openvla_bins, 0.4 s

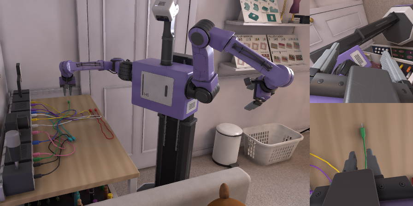R -568 -65 1711, -21 71 67, 91 -10 39, 25. L 419 -24 1161, -22 36 91, -24 88 -41, 94. Base. Camera 675, 5 -93 -36

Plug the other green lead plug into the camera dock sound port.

126 128 141 128 129 130 67 128 128 128 128 128 128 255 128 128 128
